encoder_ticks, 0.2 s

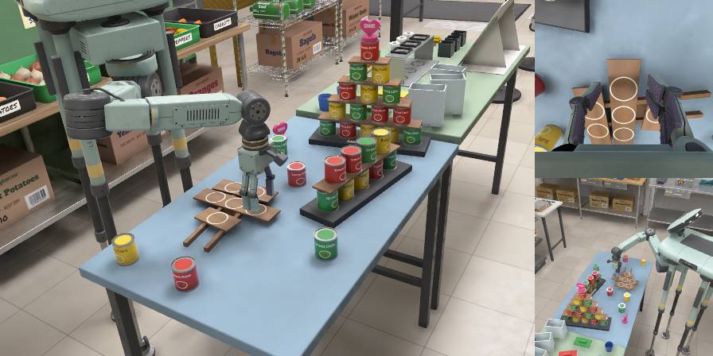R joints 40 103 -93 123 -81 81 59, 601 148 62, 0 0 -100, 40 -92 0, 72. Torso joints 606. Base. Camera 1638 -418 769, -76 43 -48, 53 84 -8
2504,3217,989,3450,1126,2966,2716,72,606,0,0,2048

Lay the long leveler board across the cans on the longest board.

2500,3194,965,3452,1094,2957,2722,72,606,0,0,2048
